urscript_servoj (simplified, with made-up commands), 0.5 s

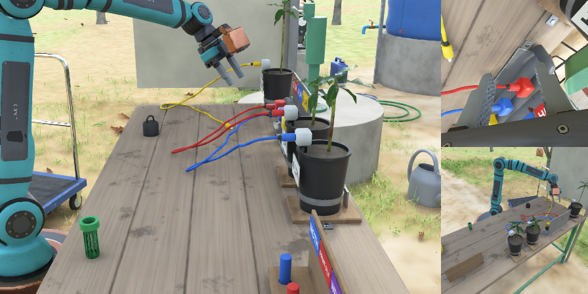R joints -36 4 101 -33 57 97, 695 336 144, 55 -16 -82, 64 71 28, 45. Camera 613 -1231 495, 2 94 -35, 100 -2 -1
servoj([-0.6282, 0.0745, 1.7606, -0.5758, 0.9875, 1.6846])
rq_move(151)

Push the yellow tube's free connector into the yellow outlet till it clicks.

servoj([-0.6291, 0.1565, 1.7283, -0.5271, 1.3651, 1.8826])
